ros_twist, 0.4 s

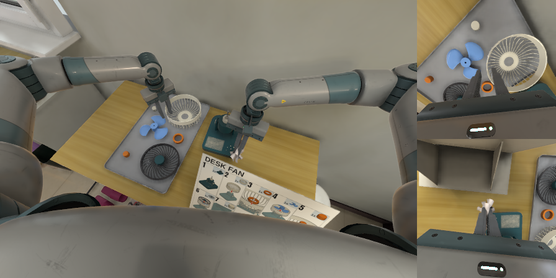R 412 -80 921, -22 8 -97, 37 93 -1, 5. L 596 262 885, 0 0 -100, 68 -74 0, 32. Base. Head 6 60. Camera 123 8 1510, 49 5 -87, 10 -99 0

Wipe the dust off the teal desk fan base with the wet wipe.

right_twist: {linear: {x: 0.101, y: 0.075, z: -0.106}, angular: {x: -0.14, y: -0.33, z: -0.05}}
right_gripper: {position: 0.006}
left_twist: {linear: {x: 0.000, y: 0.002, z: -0.001}, angular: {x: 0.00, y: 0.00, z: 0.00}}
left_gripper: {position: 0.032}
cmd_vel: {linear: {x: 0.000, y: 0.000}, angular: {z: 0.000}}
head: {pan: 0.00, tilt: 0.00}
